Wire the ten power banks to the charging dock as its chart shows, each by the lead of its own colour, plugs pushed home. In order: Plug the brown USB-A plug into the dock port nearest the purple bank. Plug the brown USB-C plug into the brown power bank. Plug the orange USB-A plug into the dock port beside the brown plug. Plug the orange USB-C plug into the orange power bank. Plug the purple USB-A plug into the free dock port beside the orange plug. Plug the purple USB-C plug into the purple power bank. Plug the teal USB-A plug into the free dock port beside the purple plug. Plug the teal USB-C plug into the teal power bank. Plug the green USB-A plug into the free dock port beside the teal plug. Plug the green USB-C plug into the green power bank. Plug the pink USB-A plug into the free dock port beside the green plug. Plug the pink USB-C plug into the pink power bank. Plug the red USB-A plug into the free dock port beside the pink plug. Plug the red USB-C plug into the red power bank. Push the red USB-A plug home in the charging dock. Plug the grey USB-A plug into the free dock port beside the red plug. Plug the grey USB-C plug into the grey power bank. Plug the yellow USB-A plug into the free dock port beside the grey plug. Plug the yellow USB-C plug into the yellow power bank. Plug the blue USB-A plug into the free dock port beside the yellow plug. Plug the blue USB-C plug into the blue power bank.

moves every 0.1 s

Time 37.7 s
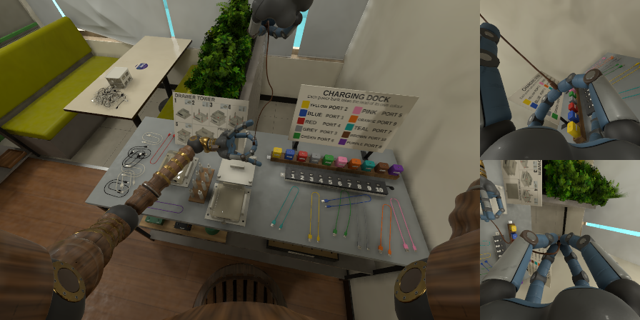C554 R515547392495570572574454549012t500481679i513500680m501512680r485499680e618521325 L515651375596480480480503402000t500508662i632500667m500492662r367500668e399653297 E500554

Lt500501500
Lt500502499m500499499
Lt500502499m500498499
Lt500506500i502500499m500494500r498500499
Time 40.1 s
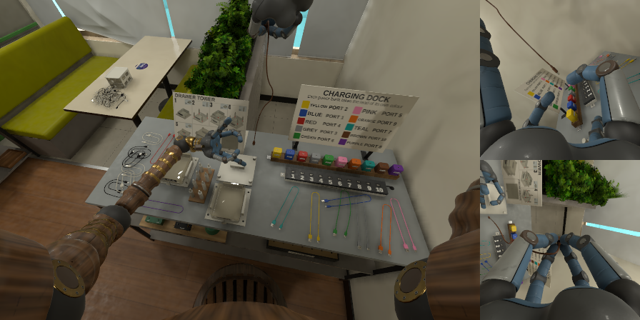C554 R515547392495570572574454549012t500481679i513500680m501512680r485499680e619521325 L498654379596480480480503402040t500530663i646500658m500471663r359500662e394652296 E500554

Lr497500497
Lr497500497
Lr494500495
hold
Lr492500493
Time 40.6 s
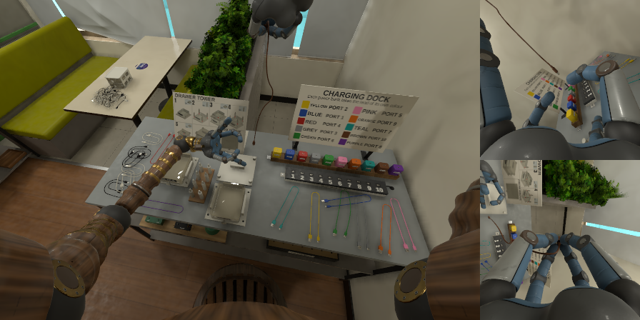C554 R515547392495570572574454549012t500481679i513500680m501512680r485499680e619521325 L498654379596480480480503402040t500530663i646500658m500471663r357500661e394651296 E500554

Lr497500497
hold
hold
hold
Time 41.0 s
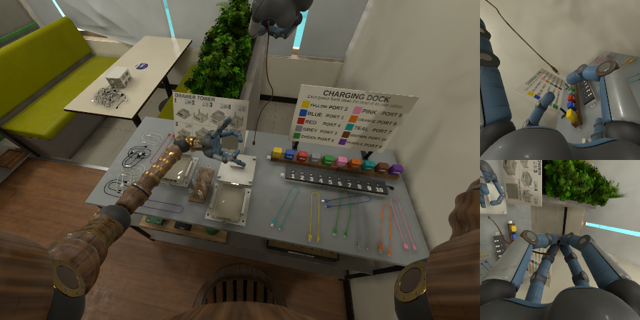C554 R515547392495570572574454549012t500481679i513500680m501512680r485499680e618521325 L498654379596480480480503402040t500530663i646500658m500471663r355500658e394651296 E500554

L509497497500500501500t500495500m500505500
L519495496501501501500
L528493494502502501500t500495500m500505500
L530492494t500495500m500505500e509497511
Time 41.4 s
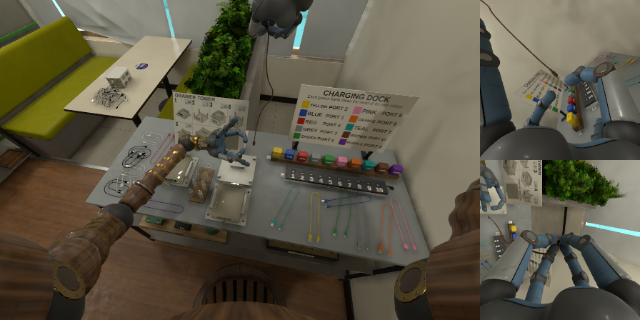C554 R515547392495570572574454549012t500481679i513500680m501512680r485499680e619521325 L505652378596482478478504402031t500525663i646500658m500475663r354500658e396651298 E500554

L525494494t500495500m500505500
L516496495t500495500m500505500
L508497496t500495500m500505500
L502498498t500495500m500505500
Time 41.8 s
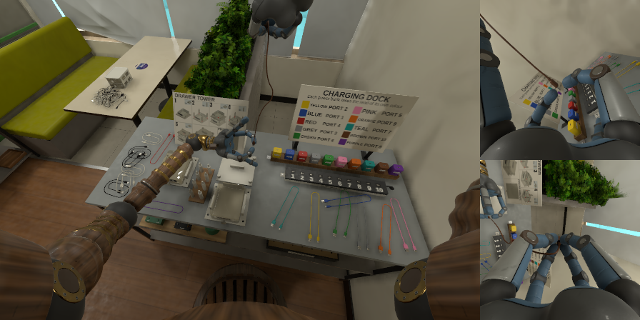C554 R515547391495570572574454549012t500481679i513500680m501512680r485499680e618521325 L513651376596482477478505403021t500520663i646500658m500480663r354500658e398652299 E500554

Lt500495500m500505500
Lt500495500m500505500
Lt500495500m500505500
Lt500495500m500505500
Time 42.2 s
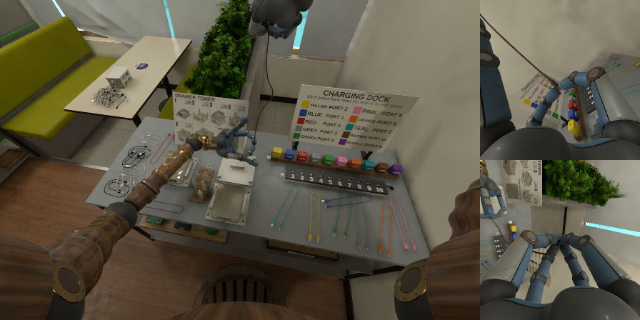C554 R515547392495570572574454549012t500481679i513500680m501512680r485499680e618521325 L513651376596482478478505402007t500513663i646500658m500486663r354500658e398652299 E500554

Lt500495500m500506500
Lt500495500m500506500
Lt500500499m500501499
Lt500496495i498500501m500508492r503500503
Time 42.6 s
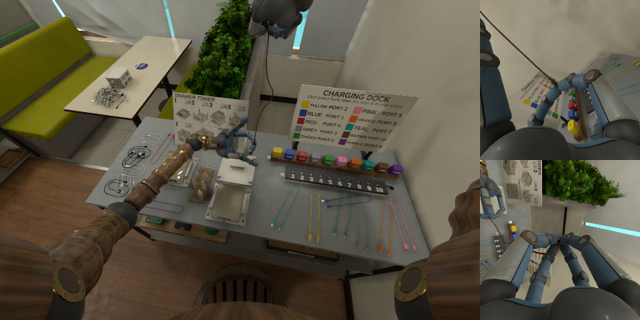C554 R515547392495570572574454549012t500481679i513500680m501512680r485499680e618521325 L513651376596482478478505402000t500509664i646500658m500490665r354500658e398652299 E500554

Lt500491491i495500505m500515486r508500506
Lt500488490i492500506m500518484
Li492500506m500517486r508500506
Li492500506r508500506
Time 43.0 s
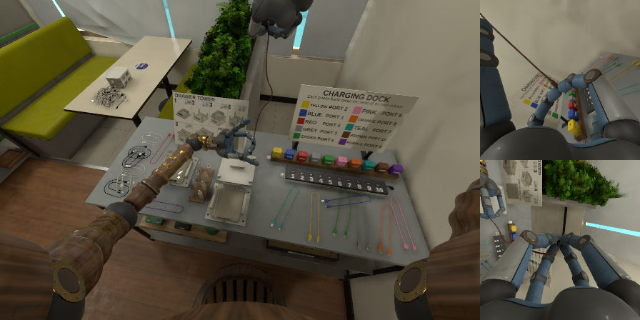C554 R515547392495570572574454549012t500481679i513500680m501512680r485499680e618521325 L513651376596482478478505402000t500508661i638500664m500492661r363500664e398652299 E500554

R501500498 Lt500490492i492500506r508500505
R508505499499500501500 Li492500505r508500505
R517513499497499503500 L501499498i492500505r508500505
R531524499495497504500 L506499497i492500505r508500505
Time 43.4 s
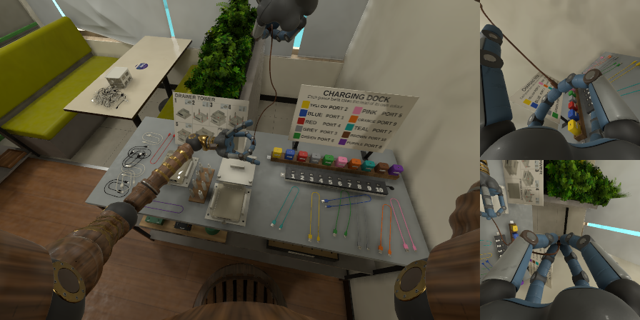C554 R519550392493571570575457551012t500481679i513500680m501512680r485499680e623525324 L513650376596482478478505402000t500508661i628500670m500492661r372500670e399652299 E500554

R543534500493497505500e542543481 L513499495500500501500i492500505r509500505
R550539499492497506500e544547474 L525499492500499502500i491500505r509500504
R552541498491497506500e542549470 L534499490
R552542496491497505500i491497495r508500495e536550469 L539499488500499502500r504500502
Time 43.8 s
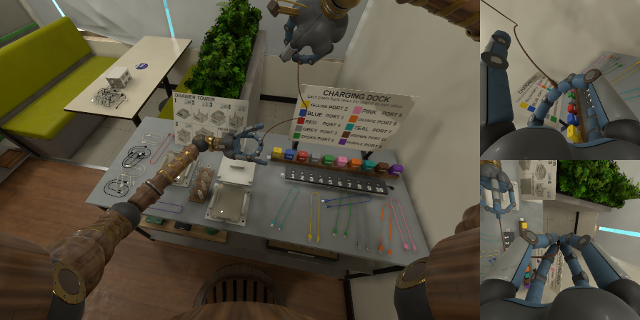C554 R538566391484578561575469559012t500481679i513500680m501512680r485499680e641545312 L522650373596484478479504402000t500508661i619500676m500492661r382500676e401653299 E500554

R551542496491498504500t500506497m500495497r509500495e532547467 L540499487500498502500
R549541496491499503500e526543468 L540499487500498502500
R548540495492499502500r509499495e521536468 L539499487500498502500
R547541493492499501500m500496498e518533468 L539498487500498502500
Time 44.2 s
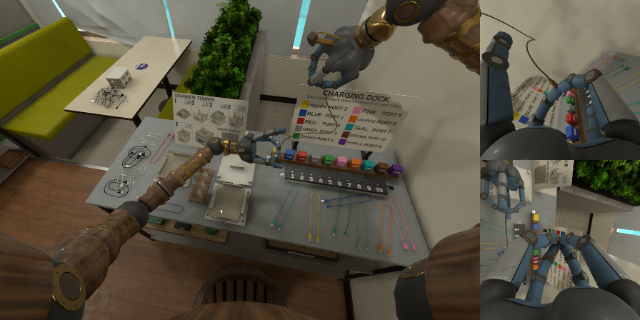C554 R560586390478584550575481564011t500481679i513500680m501512680r485499679e654564297 L541651369597487480480503402000t500508661i618500676m500492661r384500677e407654301 E500554

R548540493492499500500e516531468 L540498487500498502500
R548539492492500500500e512527471 L540498488500498502500i498500500m500516487
R547540492492501500500e510524472 L540499488500498502500
R547540491493501500500e508523472 L540499488500498502500
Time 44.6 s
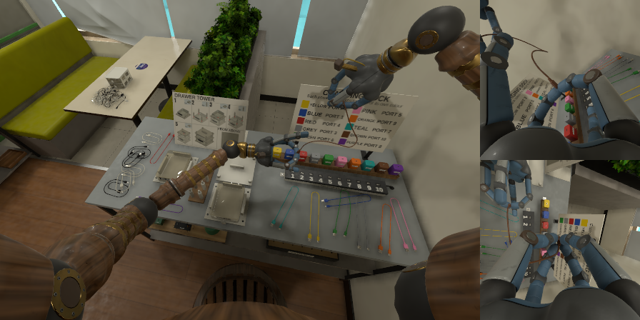C554 R582604387477589540574490566012t500481679i513500680m501512680r486499679e660576282 L559650364598490482482503402000t500508661i616500677m500492661r384500677e414654304 E500554

R547539490493501499500e506519475 L540498488500498501500
R547539489493501498500e505518476 L539498487500497502500
R547540489493502498500e503515480 L539499487
R548540488493502498500e502513482 L540498487500498502500
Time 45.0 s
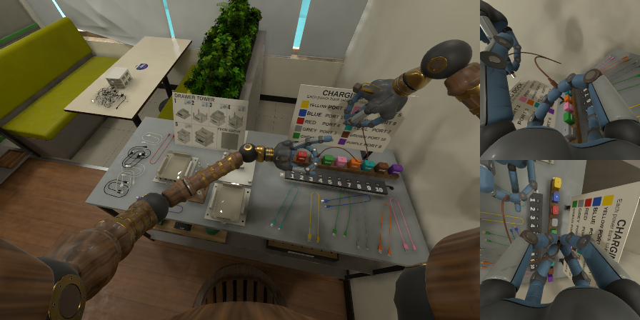C554 R603622382478593531575496566012t500481679i513500680m501512680r486499679e662585270 L577650359598492484484502401000t500508661i616500677m500492661r384500677e423653308 E500554

R548540488493502497500e502511483 L540499487499498502500
R548540487493503497500e501510485 L540498488499497502500
R547540487493503497500e500510488 L540498488500497502500
R547539486493503496500e500508490 L540498488500498502500
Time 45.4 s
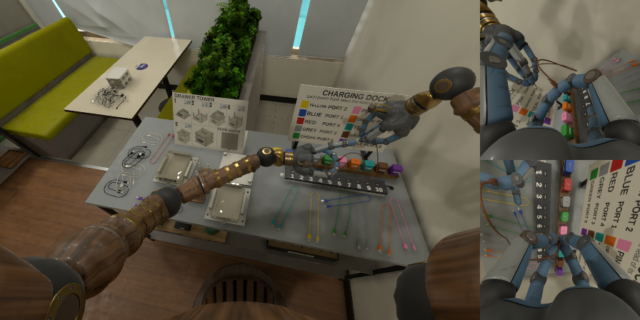C554 R622639378481596522577500564012t500481679i513500680m501512680r486499679e663590262 L593650354599495486486501401000t500508661i616500677m500492661r384500677e433650313 E500554

R547539486494504496500e500507491 L540499488500498502500
R547539485494504496500e499508494 L540499488500498502500
R547539485494504496500e499506496 L539498488500498502500
R546538485494504495500 L538498488500498502500
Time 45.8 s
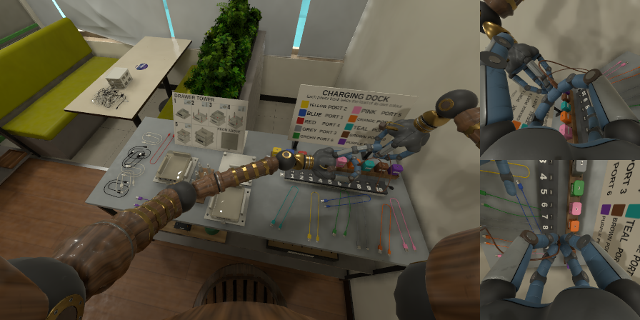C554 R644657371486598513580503560012t500481679i513500680m501512680r486499679e663593257 L611650349599498488488500401000t500508661i616500677m500492661r384500677e447646316 E500554

R545538484494504495500 L535498489500497502500
R543538485495505495500 L526498491
R540537486495505495500e497508504 L516498494
R529535489496503496500e496508507 L507498498
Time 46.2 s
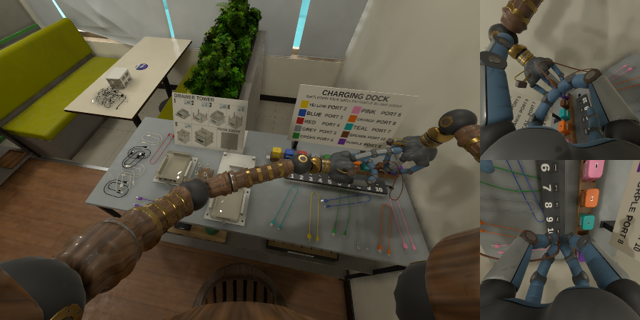C554 R666677364493600504584504553012t500481679i513500680m501512680r486499679e661597257 L625650345599500490490500401000t500508661i616500677m500492661r384500677e456644317 E500554

R517533493498502497500e495511507
R507531497e494514507
R501528499e494515507
R498521500e495511506
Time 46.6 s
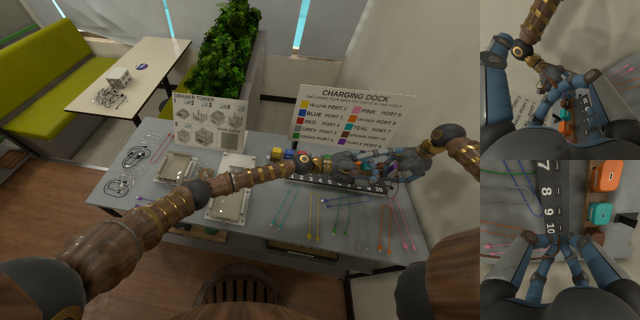C554 R671690362495600502585504552012t500481679i513500680m501512680r486499679e659603258 L626650346600500490490500400000t500508661i616500677m500492661r384500677e457643317 E500554

R498513499i491498495r507499496
R499505499t500505498i492498496r506499497
hold
hold
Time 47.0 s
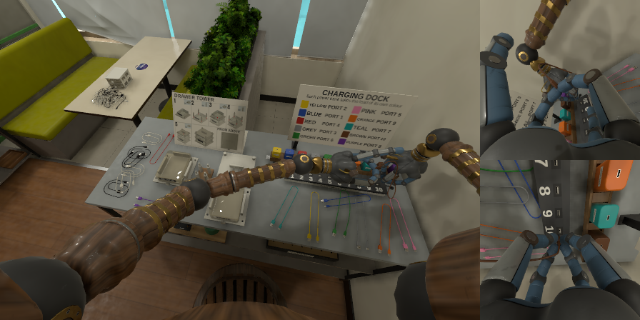C554 R671695362495600502585503552012t500481679i513500680m501512680r485499679e658604259 L626650345600500490490500400000t500508661i616500677m500492661r384500677e457643317 E500554

hold
hold
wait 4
R498498499 L497498499
hold
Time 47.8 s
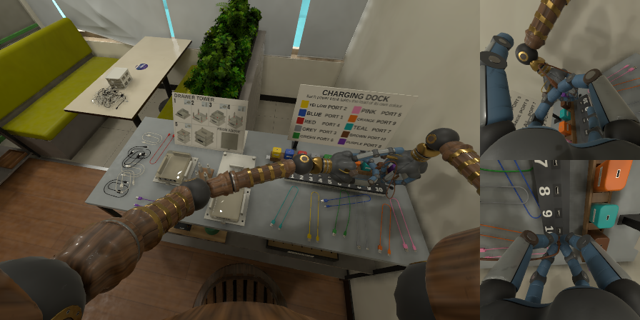C554 R671695363495600503586503552012t500481679i513500680m501512680r485499679e658604259 L626650346600500490490500400000t500508661i616500677m500492661r384500677e457643317 E500554

hold
R499498499
hold
R499500500t500507497i490498495r509499496
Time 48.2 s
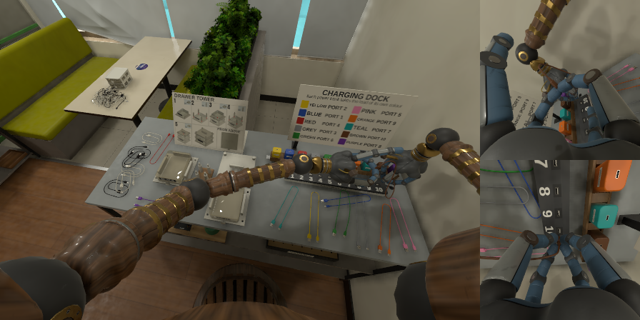C554 R671695363495600503586503552012t500481679i513500680m501512680r485499679e659604259 L626650346600500490490500400000t500508661i616500677m500492661r384500677e457643317 E500554

R499506501500499503500t500509495i486498492m500492496r512499493
R500513501499498507500i486497492r513499493
R501516501497499508500t500509495
R501514502496499507500i486497492
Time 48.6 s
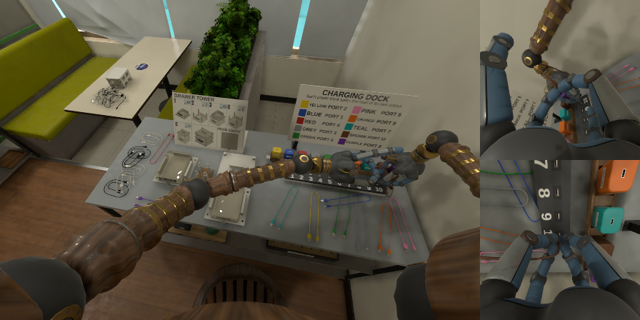C554 R671701364485599499584513553010t500482679i513500680m501512680r486499679e656607263 L626650346600500491491500400000t500508661i616500677m500492661r384500677e457643317 E500554

R501509500497500504500
R500505499499500501500
R500501499
R501499500
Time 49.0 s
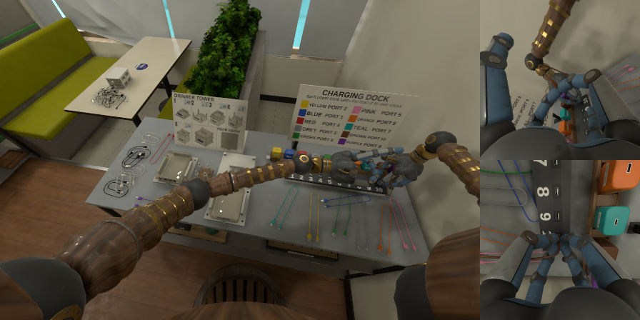C554 R672703364483598497583516553010t500482679i513500680m501512680r486499679e655608267 L626650345600500490490500400000t500508661i616500677m500492661r384500677e457643317 E500554

R501499500501500499500t500509495i486496492m500493497
R500499500502500497500
R499500498504501495500
R497500496505501494500t500510495i485496492m501493496r513499493
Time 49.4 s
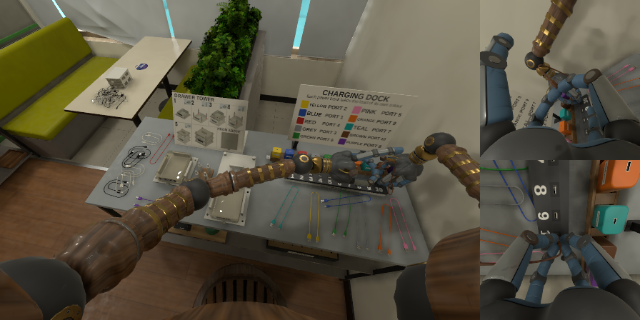C554 R672703364488599501584510553010t500482679i513500680m501512680r486499679e656609265 L626650346600500490490500400000t500508661i616500677m500492661r384500677e457643317 E500554

R496500495505500494500t500511494i483496491m501491495r515499492e502502485
R495501496505500495500t500512493i482495489m501490494r516499490e502501488
R495501496504500496500i481495488m500489494r516499490e500504490
R496502496503500497500m500490494e499505493
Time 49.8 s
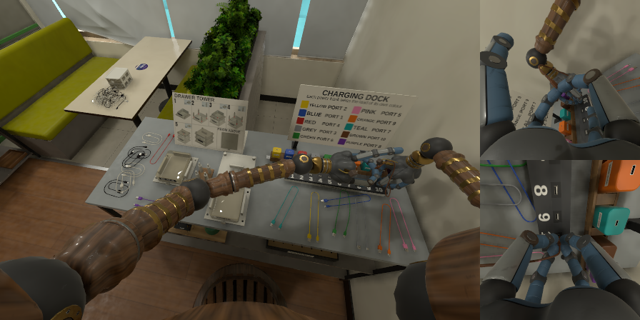C554 R671704363494600507585501553010t500482678i513500680m501512680r487499679e657610257 L626650346600500490490500400000t500508661i616500677m500492661r384500677e457643317 E500554

Rr516499491
hold
R498500498500500500500
hold
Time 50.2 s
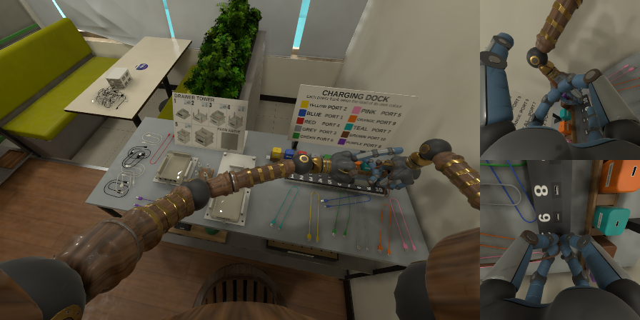C554 R671704363496600509585499553010t500483678i513500680m501512679r486499679e657610256 L626650346600500490490500400000t500508661i616500677m500492661r384500677e457643317 E500554

hold
R499501499498500500500t500514492i479494487m500489494r518499489
R499502500497500501500t500515492i477494486m500487493r520499488
R499504500t500515491
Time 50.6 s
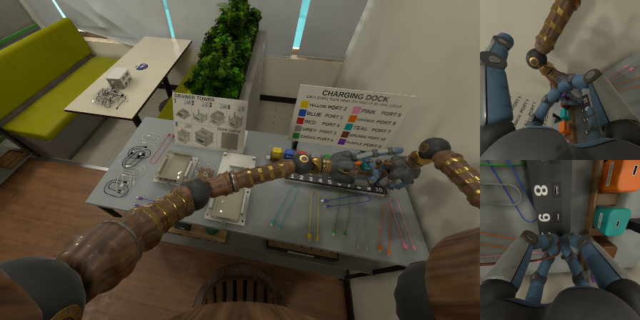C554 R671704363495600507585501553009t500483678i513500680m501511679r487499679e657610258 L626650346600500490490500400000t500508661i616500677m500492661r384500677e457643317 E500554

R498507499i477494485
R498508499
R498510498t500514492r520499488
R498510498
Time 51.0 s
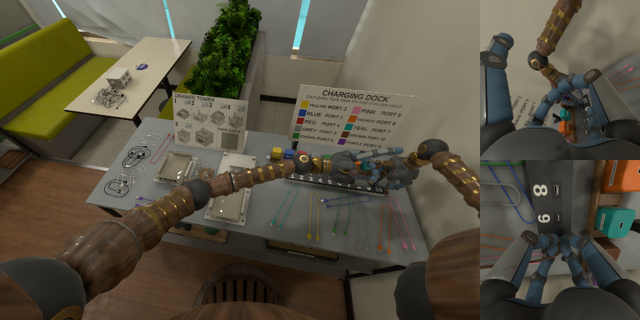C554 R671706363495600507585501553009t500483678i512500679m501511679r487499678e656611259 L626650346600500490490500400000t500508661i616500677m500492661r384500677e457644318 E500554

R499508499 Lt500489491m500516488
R499506499t500512493i478500487m499480487r519501488
R498504499
R498500499
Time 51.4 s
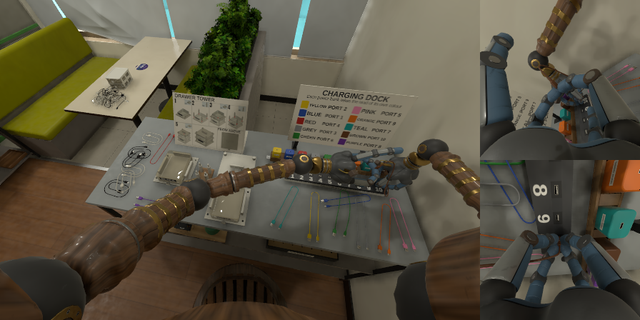C554 R672706363495600506585501553008t500483678i512500679m501511679r487499678e656611259 L626650346600500490490500400000t500507661i616500677m500491662r384500677e458643317 E500554

R498496499
R498496499
R498496499t500511495i480499489m499483490r516501491
Rt500509495i482499490m499485491r515501492
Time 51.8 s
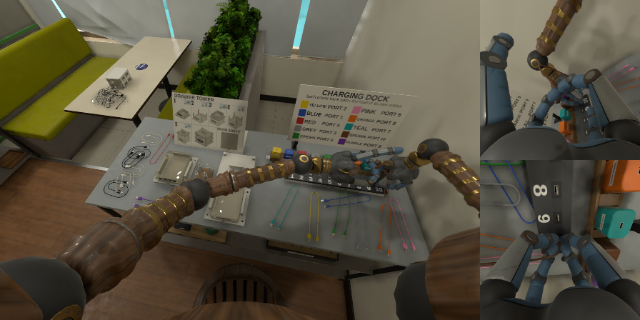C554 R671706363495600506585501553009t500483678i513501680m501511679r487499678e656611258 L626650346600500490490500400000t500507661i616500677m500491662r384500677e456643317 E500554

Rt500511494i480499488m499483489r517501490
R499496499t500512493i478499487m500481488r519501489
Rt500513493i478499486m500480488r520501488
Rt500510494i483499490m500485491r515500491
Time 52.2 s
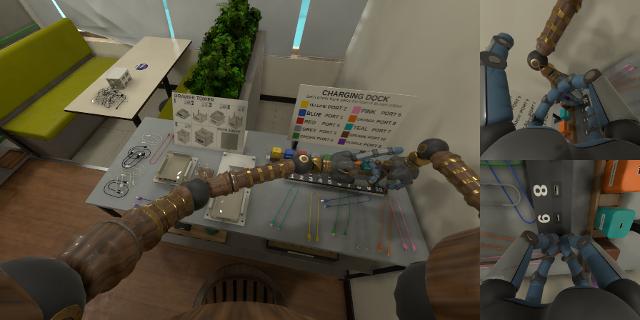C554 R671706363495600506585501553009t500483679i512501680m501511679r487499679e656611258 L625650346600500490490500400000t500507661i616500677m500491662r384500677e456643317 E500554

Rt500503498i494500497m500495497r505500497
Rt500499500i501500500m500501500r499500500
Rt500499500i501500500m500501500r499500500
Rt500499500i502500500m500502500r498500500
Rt500498499i502500499m500502499r498500499
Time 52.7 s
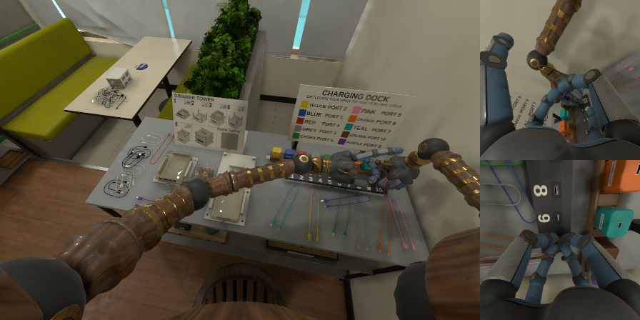C554 R671705363495600506585501553014t500480679i515501681m501513680r484499679e656611258 L626650346600500490490500400000t500507661i616500677m500491662r384500677e457643317 E500554

Rt500495499i507499499m500507499r494500499
Rt500489500i515499499m500514500r489501500
Rt500485500i518499499m500518500r484501500
Rt500484501i518500500m499519501r483501501
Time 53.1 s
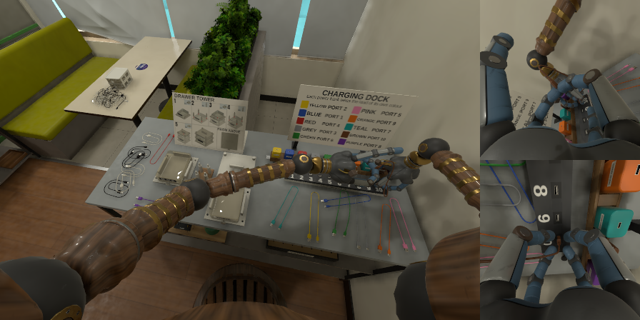C554 R671705363495600506585501553035t500470679i526500679m501525679r475499678e656611258 L626650346600500490490500400000t500507661i616500677m500491662r384500677e457643317 E500554

Rt500491500m499513500
Rt500498500i506500500
Rm500503500
hold
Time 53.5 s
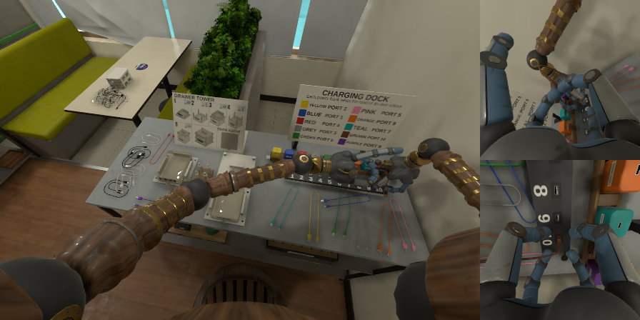C554 R671705363495600506585501553055t500462679i538500679m500537679r463500679e656611258 L626650346600500490490500400000t500507661i616500677m500491662r384500677e457643317 E500554

hold
R499498499
R499496499
R499490499
R499483498e504491502
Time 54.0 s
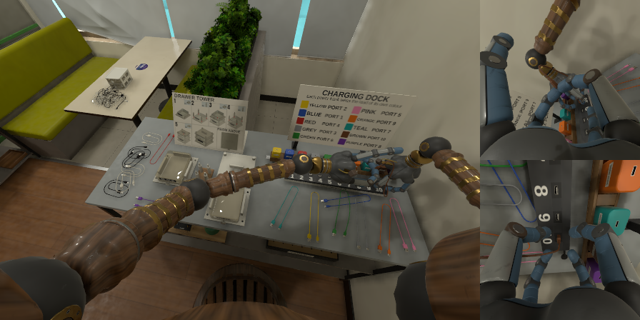C554 R671703363495600506585501553055t500462679i538500679m500537679r463500679e656610258 L626650346600500490490500400000t500507661i616500677m500491662r384500677e457643317 E500554

R499474499e506486501
R499465499e507484500
R500455499e508481500 L498499499t500490492m500517486
R501448498e508478499 L499499500
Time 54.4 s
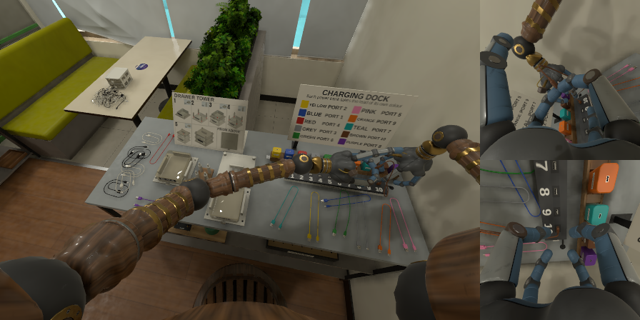C554 R671686363496600506585500553055t500462679i538500679m500537679r463500679e660602255 L626650346600500490490500400000t500507661i616500677m500491662r384500677e457643317 E500554

R503442498e509473501 L500501505
R504438499e509469502 L501503511
R505436499e508468504 L502504517
R505435499e507468505 L503505521
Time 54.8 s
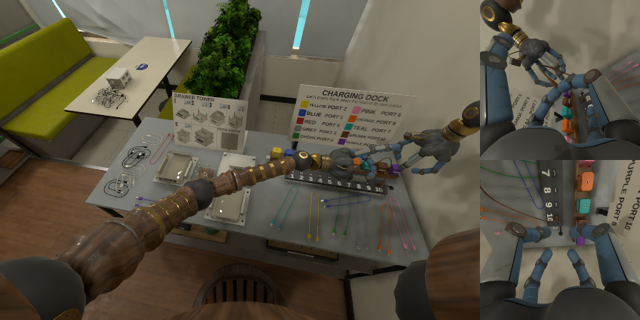C554 R673660363496600507585500553055t500462679i538500679m500537679r463500679e664589254 L627652352600500490490500400000t500507661i616500677m500491662r384500677e460643317 E500554

R504435498e506468506 L503506523
R502438499498500501500e504469510 L503506523
R492450503495500503500e501471522 L503505523
R478464507492500505500 L502506521
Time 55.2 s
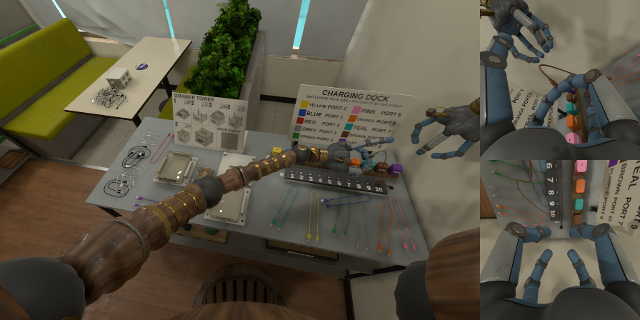C554 R672636364493600502584505553055t500462679i538500679m500537679r463500679e666575257 L629655363599500490490500401000t500507661i616500677m500491662r384500677e468639318 E500554

R461474509492496508500 L501504516
R447479509495491510500 L500502510
R441477504501485510500e497501514 L500499503
R443474499507482509500e499503503 L499498499
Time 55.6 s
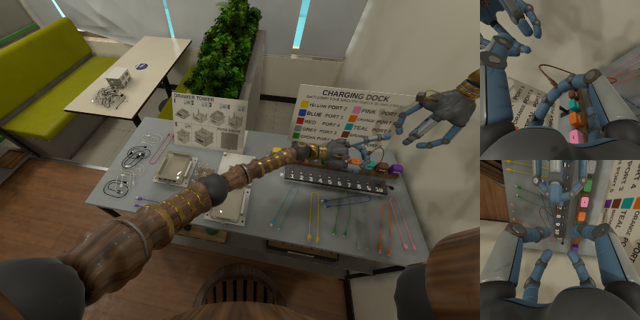C554 R652627366482598496576517563055t500462679i538500679m500537679r463500679e664573264 L629657366600500490490500400000t500507661i616500677m500491662r384500677e472637317 E500554

R452482496509483507500e500509496
R461498497508486505500
R473519500505492504500
R482533501
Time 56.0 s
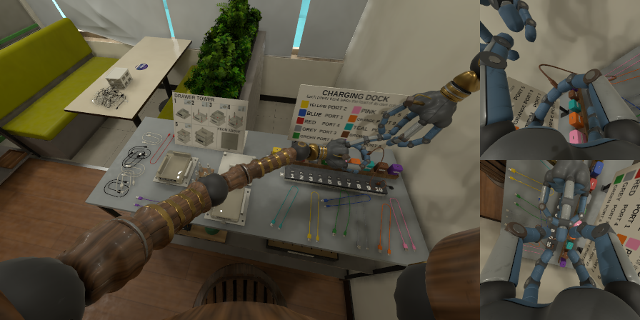C554 R636626367475597502560513579055t500462679i538500679m500537679r463500679e665578263 L630656367600500490490500400000t500507661i616500677m500491662r384500677e473637318 E500554

R489531501
R492520499e498510501
R495508498e499504501
R498501497
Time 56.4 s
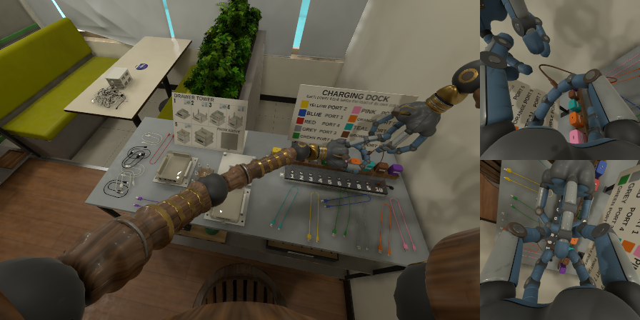C554 R632636367474597502560514579055t500462679i538500679m500537679r463500679e664584262 L629656366600500490490500400000t500507661i616500677m500491662r384500677e472637317 E500554

hold
hold
hold
hold
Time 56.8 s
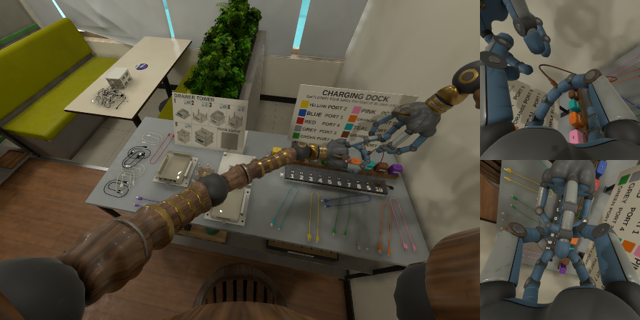C554 R632637367474597503560514579055t500462679i538500679m500537679r463500679e664584262 L630656367600500490490500400000t500507661i616500677m500491662r384500677e472637318 E500554

hold
R497502499t500505500i495500500m500495500r506500500
R496508499
R495514499500499501500t500505500m500495500r506500500
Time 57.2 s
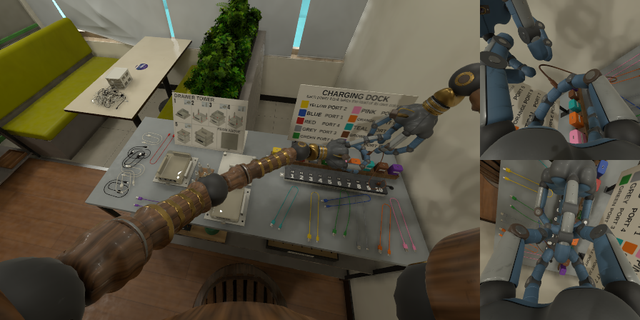C554 R632639367474596502560514579047t500467679i534500679m500534679r467500679e663586262 L630656367600500490490500400000t500507661i616500677m500491662r384500677e472637318 E500554

R494517499t500505500i495500500m500495500r506500499
R494518499501500501500t500505500i495500500m500495500r506500499
R494518499t500505500i495500500m500495500r506500500e497512500
R495515499500500501500t500505500i495500500m500494500r505500500e498507501
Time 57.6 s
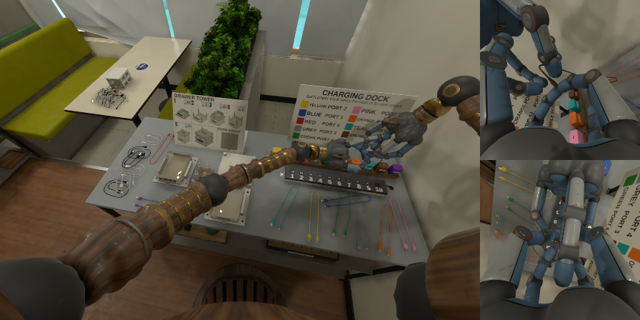C554 R629648367472596503559515579036t500473679i529500679m500528679r473500679e662591261 L630656367600500490490500400000t500507661i616500677m500491662r384500677e472637318 E500554

R496510499500500501500t500505500i495500500m500494500r505500500
R497504499t500505500i495500500m500494500r505500500
Rt500505500i495500500m500494500r505500500
Rt500505500i495500500m500494500r505500500
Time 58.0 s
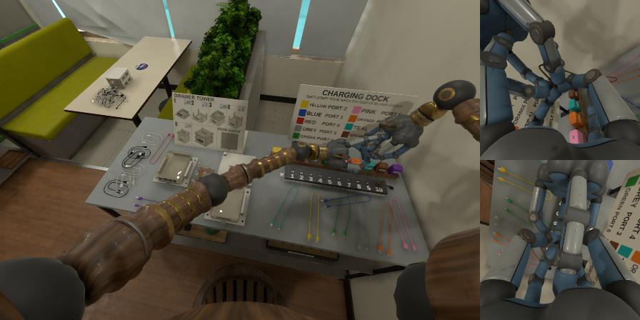C554 R629650367471596503559515579023t500479679i523500679m500522679r479500679e662592261 L630656367600500490490500400000t500507661i616500677m500491662r384500677e472637318 E500554

Rt500505500i495500500m500494500r506500500
Rt500505500i495500500m500494499r506500500
Rt500505500i494500500m500493499r506500500
Rt500505500i494500500m500493500r506500500
